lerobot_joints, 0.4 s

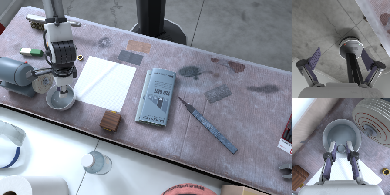R joints 119 49 68 -64 -42 91, 525 -731 978, 0 -41 -91, -100 0 0, 23. L joints 130 0 64 0 -65 0, 679 247 1177, 0 0 -100, 0 -100 0, 96. Torso joints 770. Camera 956 -574 1664, -35 16 -92, 45 89 -1
{"right_j1.pos": 119.1, "right_j2.pos": 48.7, "right_j3.pos": 67.6, "right_j4.pos": -64.1, "right_j5.pos": -41.9, "right_j6.pos": 91.4, "right_grip.pos": 24, "left_j1.pos": 129.9, "left_j2.pos": 0.1, "left_j3.pos": 64.3, "left_j4.pos": 0.0, "left_j5.pos": -65.5, "left_j6.pos": -0.1, "left_grip.pos": 100, "t1.pos": 769.6}

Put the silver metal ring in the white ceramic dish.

{"right_j1.pos": 109.3, "right_j2.pos": 47.5, "right_j3.pos": 60.3, "right_j4.pos": -56.2, "right_j5.pos": -37.0, "right_j6.pos": 86.6, "right_grip.pos": 16, "left_j1.pos": 129.9, "left_j2.pos": 0.1, "left_j3.pos": 64.4, "left_j4.pos": 0.0, "left_j5.pos": -65.4, "left_j6.pos": -0.1, "left_grip.pos": 100, "t1.pos": 769.5}
